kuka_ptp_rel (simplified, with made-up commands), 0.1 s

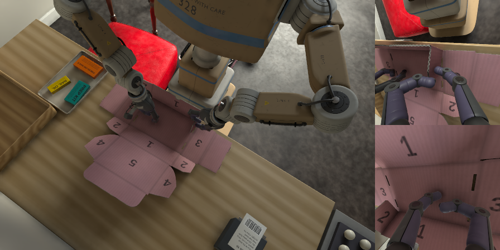R joints 91 10 -121 92 -41 1 -90, 373 -43 18, 1 32 -95, -14 -94 -31, 0, tips 0 1 146, 0 11 108. L joints 93 32 -115 115 -46 -4 77, 323 122 59, -1 -37 -93, 3 93 -37, 0, tips 0 1 146, 0 -11 108. Torso joints 512. Base. Camera 698 216 945, -37 -13 -92, -48 88 6

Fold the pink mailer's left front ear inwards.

R: GRIP(2.3)
L: PTP_REL {A1 -0.62, A2 -1.83, A3 0.14, A4 0.23, A5 0.09, A6 -1.36, A7 1.64}
